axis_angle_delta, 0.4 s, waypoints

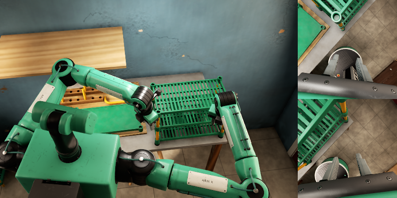R 385 -582 278, 13 -6 -99, -39 -92 1, 44. L 325 -253 326, 12 -9 -99, -70 -71 -2, 44. Base. Camera -435 -331 1363, 66 6 -75, 9 -100 0

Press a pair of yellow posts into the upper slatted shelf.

right position: 0.1 0.0 -10.0; rotation: 0.56 -0.83 0.08 0.1
left position: -0.1 0.0 -9.9; rotation: 0.48 0.87 0.06 0.1
base: 0.0 0.0 0.0
